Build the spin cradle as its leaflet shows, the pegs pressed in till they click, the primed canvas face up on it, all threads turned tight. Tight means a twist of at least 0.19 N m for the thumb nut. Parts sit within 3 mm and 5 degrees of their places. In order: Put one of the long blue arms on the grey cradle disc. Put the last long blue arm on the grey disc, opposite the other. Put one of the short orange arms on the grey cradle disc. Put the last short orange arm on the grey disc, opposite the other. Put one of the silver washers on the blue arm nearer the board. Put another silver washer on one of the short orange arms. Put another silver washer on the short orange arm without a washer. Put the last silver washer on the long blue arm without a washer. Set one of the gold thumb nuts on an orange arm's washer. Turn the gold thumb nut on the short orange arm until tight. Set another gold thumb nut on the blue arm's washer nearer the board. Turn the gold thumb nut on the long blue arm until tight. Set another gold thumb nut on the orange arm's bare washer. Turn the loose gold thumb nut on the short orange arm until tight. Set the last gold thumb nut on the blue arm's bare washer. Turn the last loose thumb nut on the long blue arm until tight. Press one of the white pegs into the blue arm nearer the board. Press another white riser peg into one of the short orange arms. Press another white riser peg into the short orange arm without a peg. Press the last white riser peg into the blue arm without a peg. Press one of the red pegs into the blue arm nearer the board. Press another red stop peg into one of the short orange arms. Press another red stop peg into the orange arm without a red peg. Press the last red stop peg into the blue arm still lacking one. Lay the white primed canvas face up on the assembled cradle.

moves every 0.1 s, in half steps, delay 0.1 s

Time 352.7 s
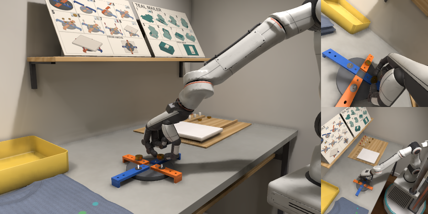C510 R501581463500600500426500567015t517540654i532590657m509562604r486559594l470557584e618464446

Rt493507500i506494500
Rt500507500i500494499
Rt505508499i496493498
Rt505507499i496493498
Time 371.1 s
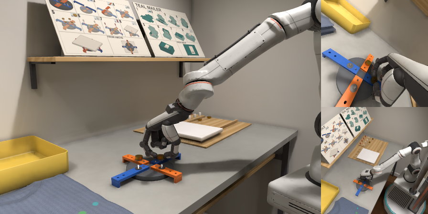C510 R501581463500600500426500567003t513548655i535582657m509562604r486559594l470557584e618465446

Rt509503498i495497498
Rt508504498i495497498
Rt507504498
Rt504499500i497501500
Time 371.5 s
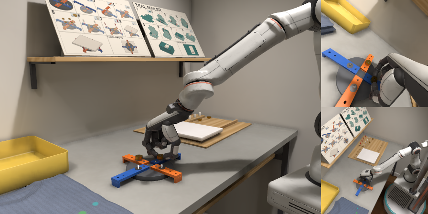C510 R501582463500600500426500567008t521545655i528585657m509562604r486559594l470557584e618465446

Rt502496500i499504500
Rt501495500i500505500
Rt497496500i503504500
Rt491500500i508500500
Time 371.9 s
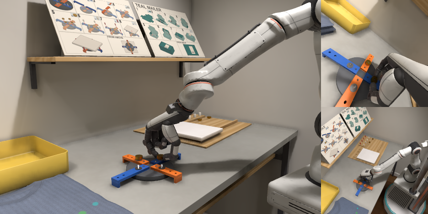C510 R501582463500600500426500567014t524540655i526590657m509562604r486559594l470557584e618465446

Rt486504500i512496500
Rt487506500i512494500
Rt493506499i506494499
Rt500507499i500494499
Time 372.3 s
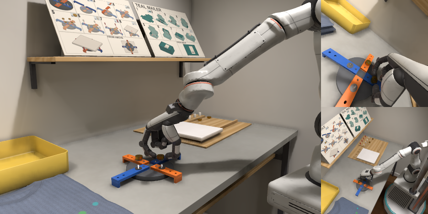C510 R501582463500600500426500567010t510543655i539587657m509562604r486559594l470557584e618465446

Rt504508499i496493498
Rt505507499i496493498
Rt505503499i497496498
hold
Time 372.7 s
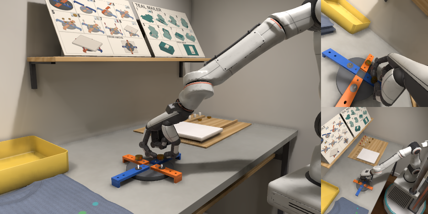C510 R501582463500600500426500567000t510551654i538581656m509562604r486559594l470557584e618465446

Rt505502499i496497498
Rt506502499i496497498
Ri496497498
Rt507502499i496497498
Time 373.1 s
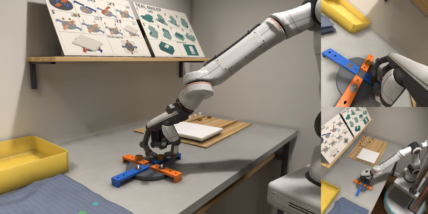C510 R501582463500600500425500567002t512549654i536582656m509562604r486559594l470557584e618465446

Rt507502499i496497498
hold
Ri498496498
Rt501496500i500503500
